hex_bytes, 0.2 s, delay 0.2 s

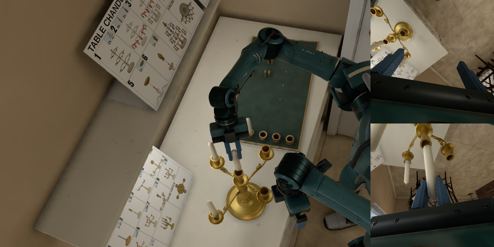R -93 1187 549, 6 87 -49, 99 0 11, 17. L 52 1045 340, 0 100 0, 22 0 -98, 110. Base. Camera 1626, -18 85 49, 98 21 0

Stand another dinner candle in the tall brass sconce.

801803807800800800FF4800800800800800800000800800800
